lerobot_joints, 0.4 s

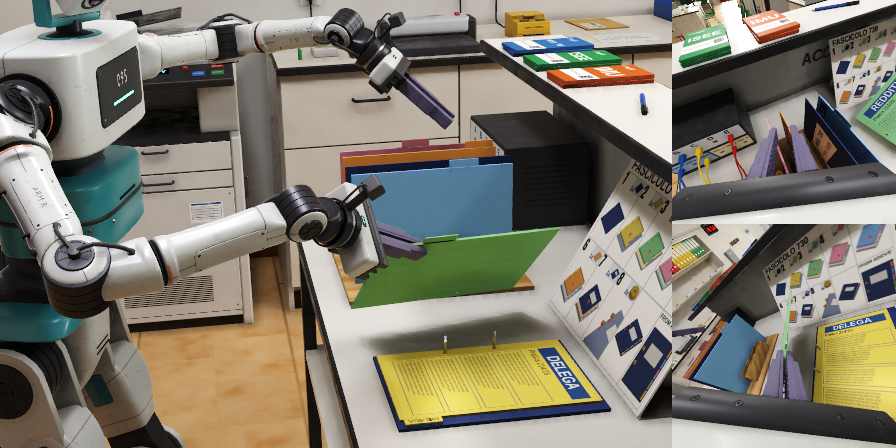R joints 47 46 -47 91 -90 41 18, 625 -126 198, 54 71 -46, 30 -67 -68, 4. L joints 81 66 -74 97 -117 57 33, 650 379 276, 74 -3 -67, -5 -100 -1, 24. Torso joints 380. Base. Camera 745 -1694 786, -14 93 -33, 99 14 -4
{"right_j1.pos": 46.7, "right_j2.pos": 45.6, "right_j3.pos": -46.5, "right_j4.pos": 91.4, "right_j5.pos": -90.3, "right_j6.pos": 41.3, "right_j7.pos": 18.0, "right_grip.pos": 3, "left_j1.pos": 81.0, "left_j2.pos": 66.0, "left_j3.pos": -73.6, "left_j4.pos": 96.7, "left_j5.pos": -117.0, "left_j6.pos": 56.8, "left_j7.pos": 32.7, "left_grip.pos": 18, "t1.pos": 380.3, "forward.pos": 0.0, "left.pos": 0.0, "turn_left.pos": 0.0}

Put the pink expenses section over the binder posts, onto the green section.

{"right_j1.pos": 34.3, "right_j2.pos": 42.5, "right_j3.pos": -33.5, "right_j4.pos": 74.6, "right_j5.pos": -64.9, "right_j6.pos": 42.7, "right_j7.pos": -6.0, "right_grip.pos": 0, "left_j1.pos": 80.0, "left_j2.pos": 68.1, "left_j3.pos": -73.3, "left_j4.pos": 95.0, "left_j5.pos": -111.8, "left_j6.pos": 54.7, "left_j7.pos": 26.2, "left_grip.pos": 18, "t1.pos": 380.4, "forward.pos": -0.1, "left.pos": 0.1, "turn_left.pos": 0.0}
